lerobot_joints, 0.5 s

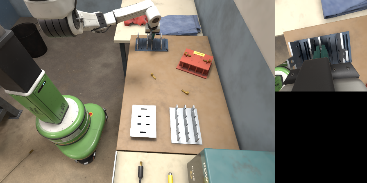R joints -101 54 74 76 -32 -85 -66, 598 537 64, -5 37 -93, 99 13 0, 6. Torso joints 563. Base. Camera 699 -463 823, -13 55 -83, 98 18 -3
{"j1.pos": -100.5, "j2.pos": 54.3, "j3.pos": 74.2, "j4.pos": 75.5, "j5.pos": -31.7, "j6.pos": -84.8, "j7.pos": -66.2, "grip.pos": 6, "t1.pos": 562.7, "forward.pos": 0.0, "left.pos": 0.0, "turn_left.pos": 0.0}

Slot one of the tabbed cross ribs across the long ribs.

{"j1.pos": -101.8, "j2.pos": 57.1, "j3.pos": 74.6, "j4.pos": 89.6, "j5.pos": -35.6, "j6.pos": -94.4, "j7.pos": -67.0, "grip.pos": 0, "t1.pos": 564.1, "forward.pos": 0.1, "left.pos": 0.1, "turn_left.pos": 0.0}
